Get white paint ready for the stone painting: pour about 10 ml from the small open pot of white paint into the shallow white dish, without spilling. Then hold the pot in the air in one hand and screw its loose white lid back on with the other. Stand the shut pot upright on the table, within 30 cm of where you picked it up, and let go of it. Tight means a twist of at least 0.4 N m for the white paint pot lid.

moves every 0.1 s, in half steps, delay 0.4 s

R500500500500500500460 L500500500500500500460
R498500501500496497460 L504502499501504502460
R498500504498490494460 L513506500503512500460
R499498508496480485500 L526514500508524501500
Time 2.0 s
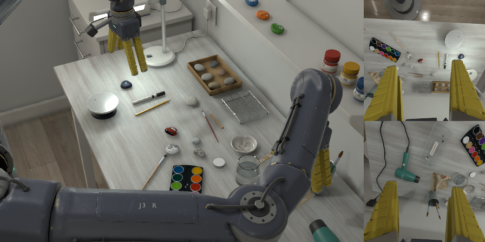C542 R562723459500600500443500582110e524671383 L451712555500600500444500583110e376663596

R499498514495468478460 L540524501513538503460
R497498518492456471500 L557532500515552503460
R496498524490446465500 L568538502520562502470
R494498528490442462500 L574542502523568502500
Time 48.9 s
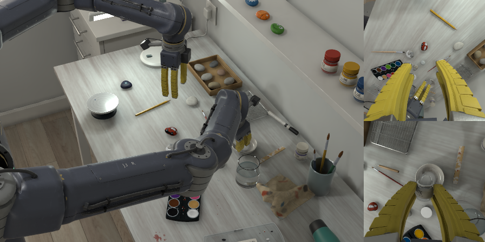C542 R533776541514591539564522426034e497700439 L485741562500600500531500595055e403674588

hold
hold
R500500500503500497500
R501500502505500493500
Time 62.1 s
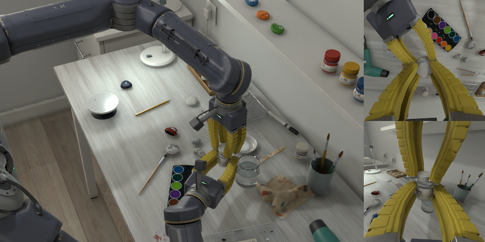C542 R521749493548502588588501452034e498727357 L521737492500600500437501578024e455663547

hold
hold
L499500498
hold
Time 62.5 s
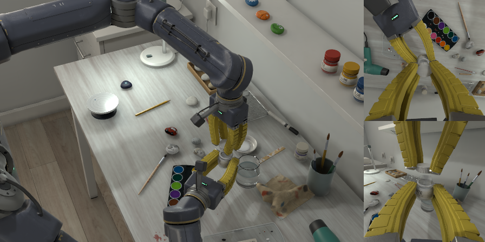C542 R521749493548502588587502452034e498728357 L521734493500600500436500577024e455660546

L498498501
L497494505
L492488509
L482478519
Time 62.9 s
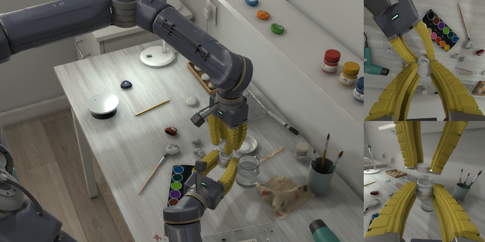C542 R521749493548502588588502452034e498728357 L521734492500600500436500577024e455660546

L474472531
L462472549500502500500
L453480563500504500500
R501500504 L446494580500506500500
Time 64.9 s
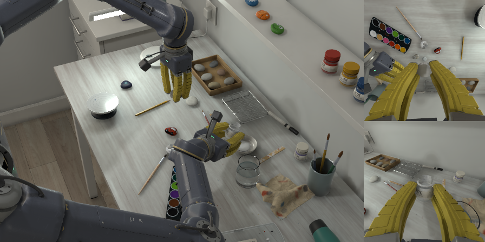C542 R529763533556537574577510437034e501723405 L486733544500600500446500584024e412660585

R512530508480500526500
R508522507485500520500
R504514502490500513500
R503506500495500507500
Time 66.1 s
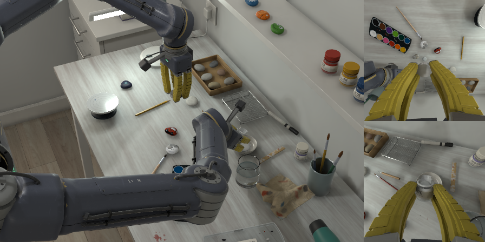C542 R534775542538572558570518431034e503706426 L487732544500600500446500584024e412660585

R500500500498500504500
R500500500495500507500
R500500500492500512500
R497502500487500516500
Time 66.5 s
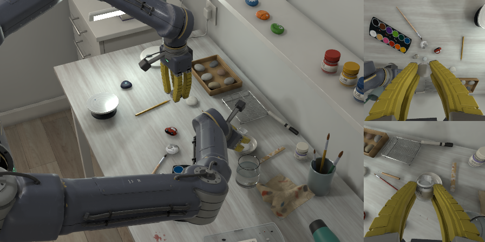C542 R534775542538572558570518431034e503706426 L487733544500600500446500584024e412660585

R499502498487500518500
R499502498485500520500
R499500498485500520500
R497500500485500520500
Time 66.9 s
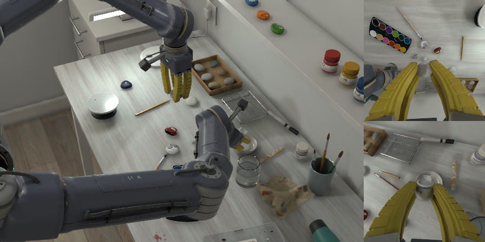C542 R534775542534577555569519430034e503704427 L487733544500600500446500584024e412660585

R499502498485500520500
R500502500487500518500
R500502500487500516500
R500502500490500513500
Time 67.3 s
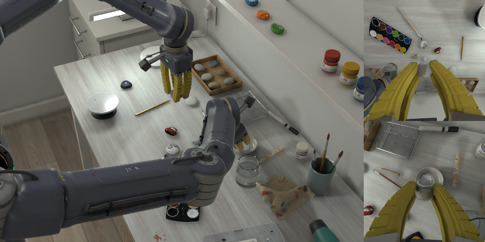C542 R533776541524585547567521429034e502700433 L487732544500600500446500584024e412660585

hold
R500502500497500503500
hold
hold
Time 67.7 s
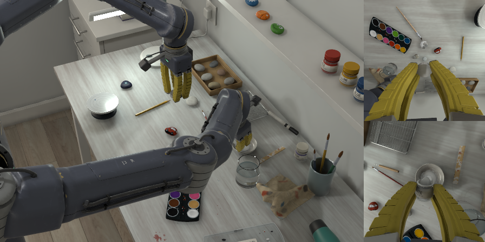C542 R533776541512591539564523427034e497698440 L487733544500600500446500584024e412660585

hold
hold
hold
hold
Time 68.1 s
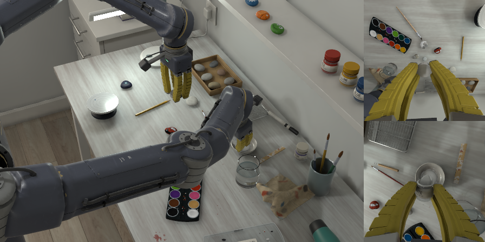C542 R533777541509593536563523426034e495698444 L487733544500600500446500584024e412660585

hold
hold
hold
hold
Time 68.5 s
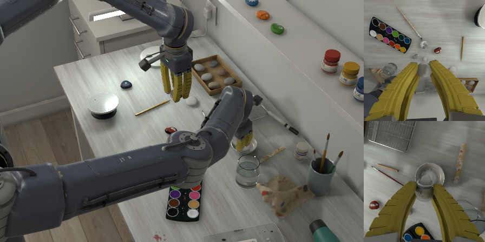C542 R533777541509593536563523426034e495698444 L487733544500600500446500584024e412660585

hold
hold
hold
hold
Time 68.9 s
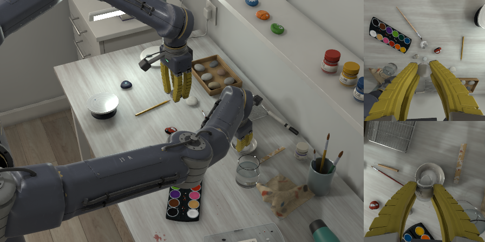C542 R533776541509593536563523426034e495698444 L487733544500600500446500584023e412660585

hold
hold
hold
hold
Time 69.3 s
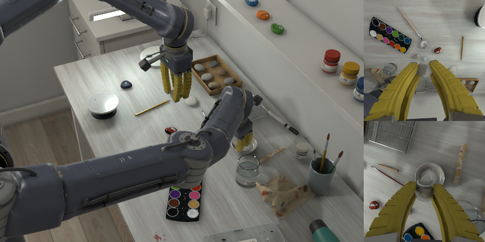C542 R533777541509593536563523426034e495698444 L487733544500600500446500584023e412660585

hold
hold
hold
hold
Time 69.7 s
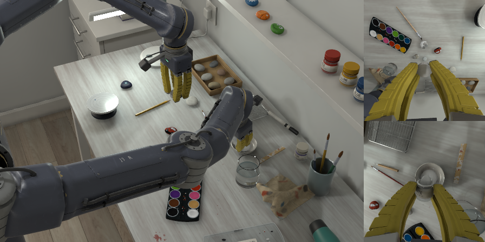C542 R533777541509593536563523426034e495698444 L487733544500600500446500584023e412660585

hold
hold
hold
hold
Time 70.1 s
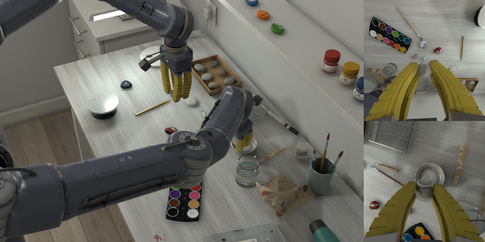C542 R533777541509593536563523426034e495698444 L487733544500600500446500584023e412660585

hold
hold
hold
hold
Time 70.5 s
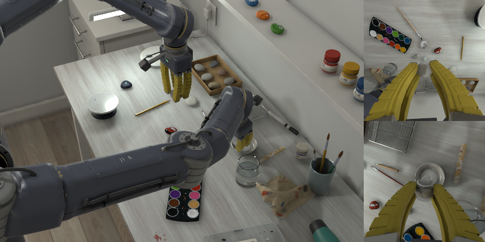C542 R533777541509593536563523426034e495698444 L487733544500600500446500584023e412660585

hold
hold
R500498500503500495500
R500498500507502489500
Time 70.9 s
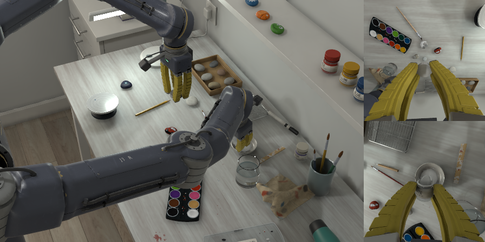C542 R533777541509593536563523426034e495698444 L487733544500600500446500584023e412660585

R502498499513500482500e533496458
R503496500518500478500
R502496499521500472500
R500498500523500471500
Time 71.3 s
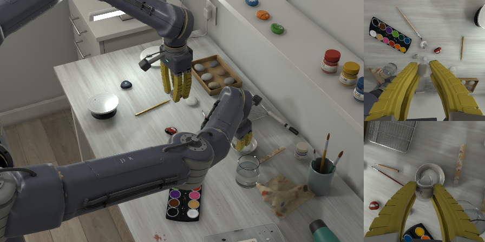C542 R533776541510592537563522426034e495698443 L487733544500600500446500584023e412660585

R500498503523498468500
R503498503523498471500
R503496503518500478500
R503498500513500484500
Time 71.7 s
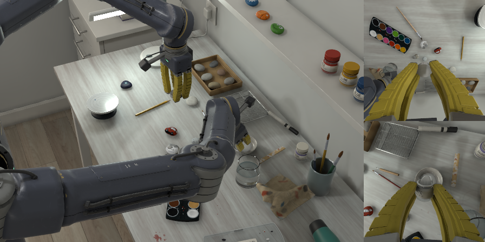C542 R534776541527583548567520428034e502698434 L487733544500600500446500584023e412660585

hold
R500500500502500496500
hold
hold
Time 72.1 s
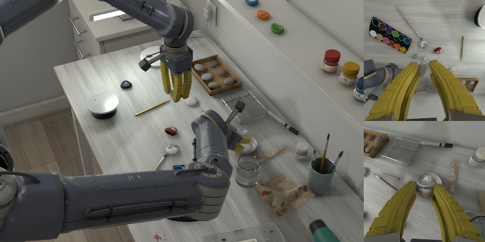C542 R534775542540570559571517431034e504703426 L487733544500600500446500584023e412660585

hold
hold
hold
hold
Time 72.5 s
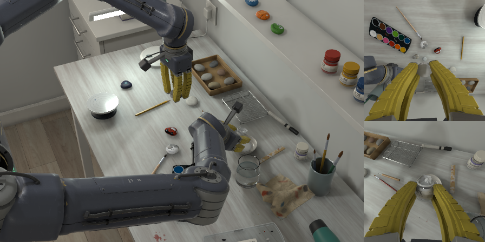C542 R534775542542567560571517432034e503705425 L486733544500600500446500584023e412660585

hold
hold
hold
hold
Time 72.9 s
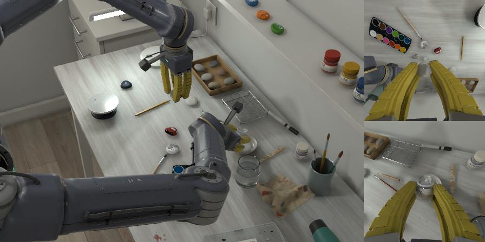C542 R534775542542568560571517432034e503705425 L487732544500600500446500584023e412660585

R499496498503500497500
R495490497505500493500
R492480493509500485500
R488472492514500479500
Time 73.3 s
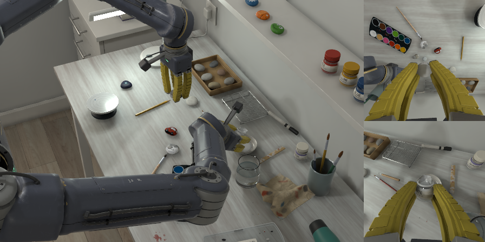C542 R534775542542568560571516432034e503705425 L487733544500600500446500584023e412660585

R483466485520500474500
R484460480523500471500
R482458465524496473500
R483460450521494475500 L502500499
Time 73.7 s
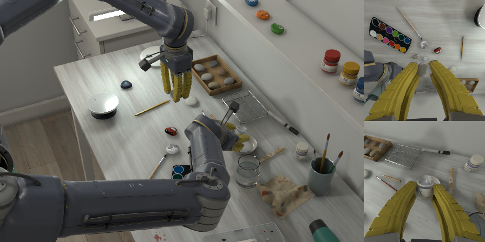C542 R533773541546563562572515432034e504707423 L487733544500600500446500584023e412660585

R485466427520492476500 L507498489
R483468416519490479500 L515496477
R485470405519488479500 L529490456
R483470403518488481500 L542484438
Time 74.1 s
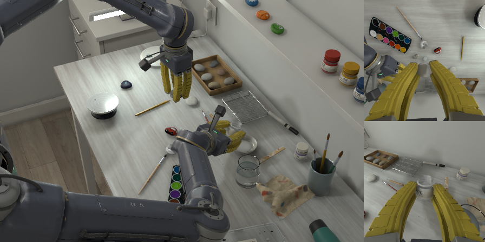C542 R530765537555545571575511435034e503716412 L487733544500600500446500584023e412660585

R483470403518488481500 L554480420
R485470405518488481500 L559480411
R485474412517488483500 L563478406
R487478423514488486500e491498412 L563478406
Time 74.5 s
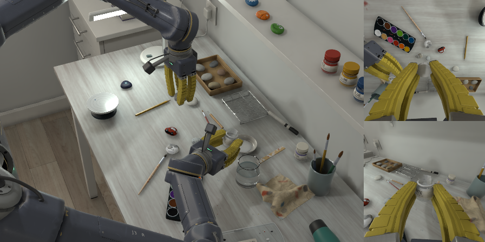C542 R526757518555524580581507442034e504722391 L491731538500600500446500584023e416659583

R490484444510492490500 L562480408499500498500
R495488465507496492500 L559486414497500500500e567500433
R497494484 L552496422493500503500
L547508431488500504500
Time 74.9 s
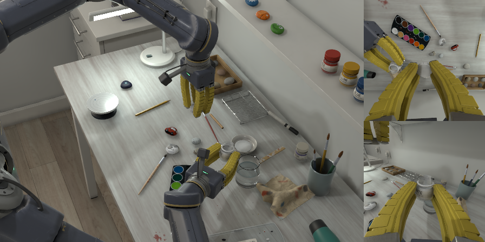C542 R523751499551508586586503449034e502725368 L503727519499600500446499584023e432655572

L541518446485500507500
L531522459485500507500
L521518472487500506500
L513512484491500502500
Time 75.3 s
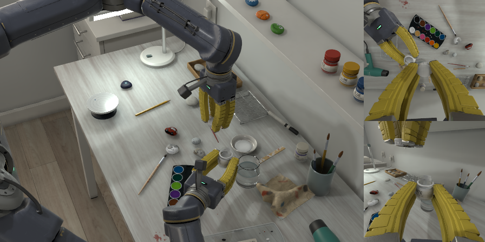C542 R521749493548503587587501452034e501724358 L515725502497600497446501584023e447654557

L505506493
hold
hold
hold
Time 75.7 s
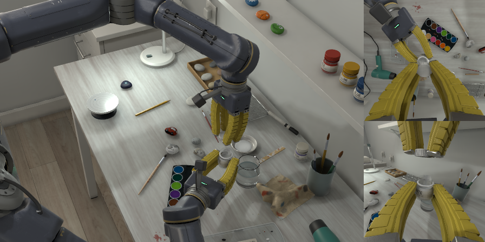C542 R521749493549503587587501451034e501724358 L521729494493599488446507584023e453660549

hold
hold
hold
hold
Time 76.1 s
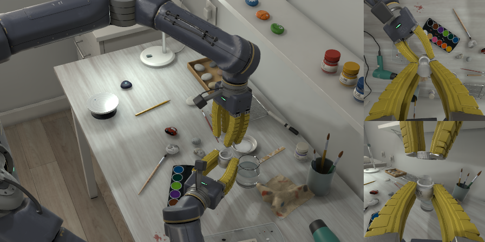C542 R521749493548503587587501451034e501724358 L521729493493599487446507584023e454661549

hold
hold
hold
hold
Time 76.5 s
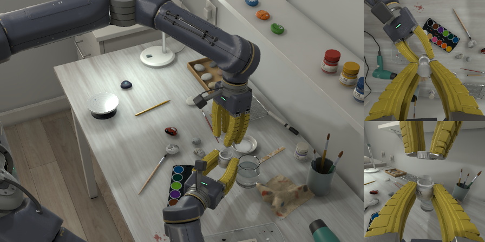C542 R521749493548503587587501451034e501724358 L521729493493599487446507584023e454661549

L502510499
L502520499
L500528500
L500530500
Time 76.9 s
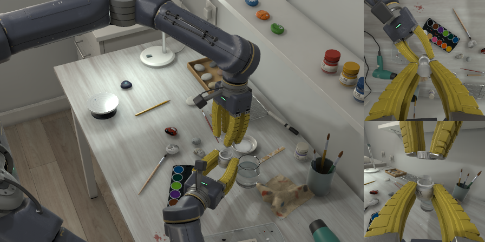C542 R521749493548503587587501451034e501724358 L521729493493599487446507584023e454661549

L500528500
L500522500
L500516500
L499514498
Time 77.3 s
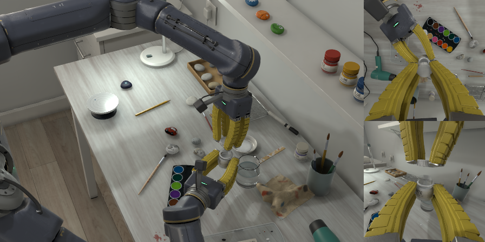C542 R521749493548503587587501451034e501724358 L521733493493599487446507584023e454663548

L496510495
L494506492
L491504495
L492504496
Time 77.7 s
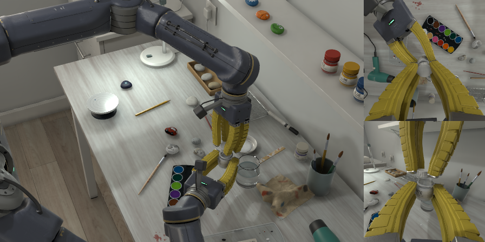C542 R521749493548503587587501451034e501724358 L521738493493599487446507584023e454666548

L499504496
L508504491503500500500
L507506492509500495500
L500508497514500491500
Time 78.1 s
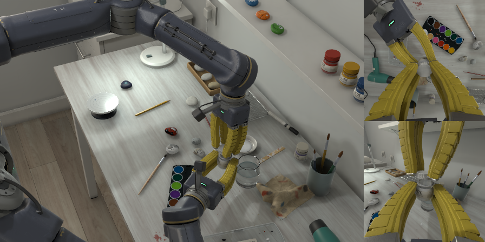C542 R521749493548503588588501452034e501725358 L520738492493599487446508584023e454667548

L497506503515500490500
L497504505517500492500
L498504504
hold
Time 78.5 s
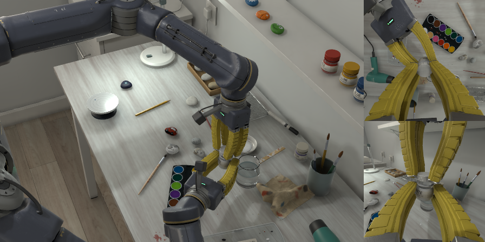C542 R522749492549503587587501451034e501724358 L521739492494599490446505584023e455666547

L500504503
hold
hold
hold
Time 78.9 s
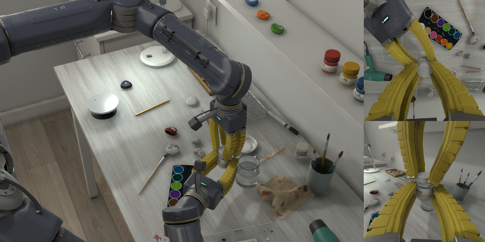C542 R521749493548503587587501452034e501725358 L521739492500600499446501584024e455664546

hold
L498504501503528500500
L498504501503558500500
L498504501503586500500
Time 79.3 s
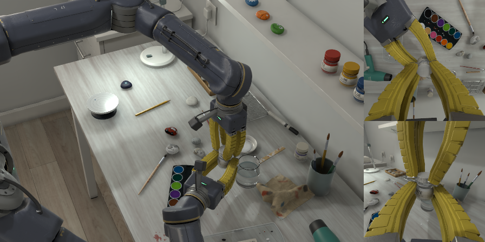C542 R521749493548503587587501452034e501725358 L521739492500600499446501584024e455664546

L498506501500602500500
L498506501500612500500
L497504503500614500500e493544501
L498504501501614502500
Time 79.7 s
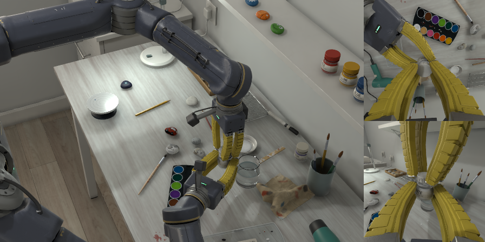C542 R521749493548503587587501451034e501725358 L521739492500600500470500595024e455666546

L500506503500614500500
L498506501500614500500
L497506503500612500500
L498504501500612500500
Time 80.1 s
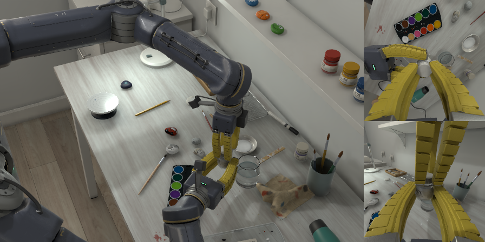C542 R521749493548503587587501451034e501724358 L521740492500600500537500593024e454673547

L498506501500614500500e494540492
L498506501501614502500e495542491
L498506501501614502500
L498506501501614502500
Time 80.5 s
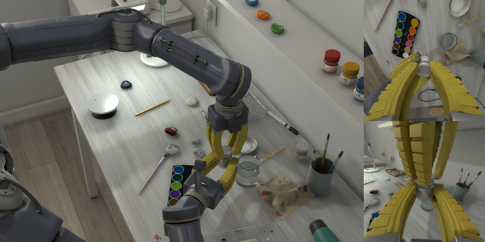C542 R521749493548503587587501452034e501724358 L521740492500600500592500539024e453680546

L498506501501614502500
L497506500501614502500
L498506501500614503500e496538485
L497506503500614503500e495540484
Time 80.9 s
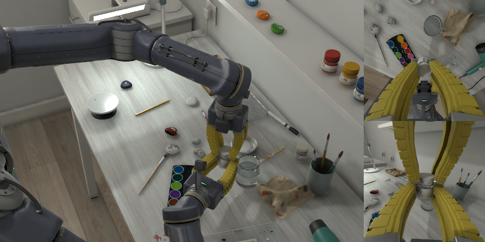C542 R521749493548503587587501451034e501724358 L521740492501600500588499452024e452687544

L498506501501610502500e495536484
L498506501501596502500e496530485
L498506501501580502500
L498506501501562502500
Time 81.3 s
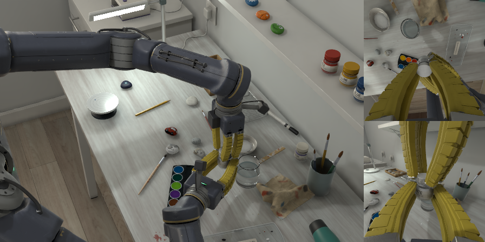C542 R521749493549503587587501451034e501724358 L521740492501600500526500404024e451693542

L497506500501550502500
L497504500501540502500
L498504501500534503500
L498504501500532503500
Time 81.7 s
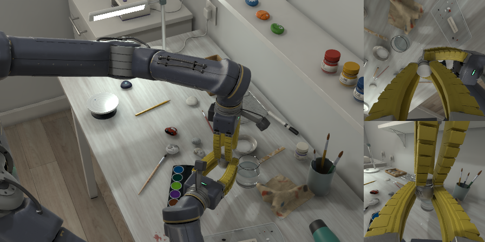C542 R521749493548503587587501451034e501724358 L521740492501600500469500405024e451699540

L497506503501532502500
L497504503501532502500
L498504501501532502500
L498506501500526503500
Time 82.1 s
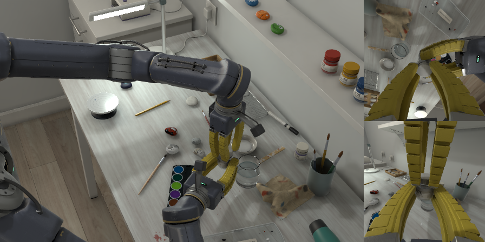C542 R521749493549503587587501451034e501724358 L521740492501600500442500418024e450701538

R500500500500500500500 L500500500500496500500
hold
hold
hold
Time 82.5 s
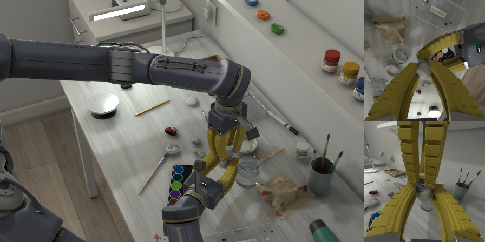C542 R521749493550503587587501450034e501725359 L521740492501600500425501434024e450703538

hold
hold
hold
L500500500500504500500
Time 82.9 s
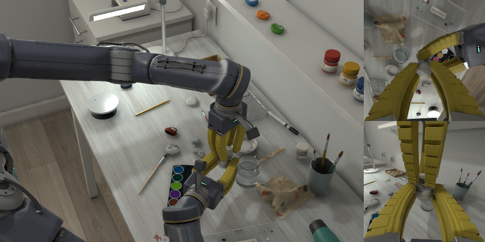C542 R521749493549503587587501451034e501725358 L521740492501600500427501431024e450703538

L500500500500512500500
L500500500501516502500
L498500501501516502500
L500500500501512502500
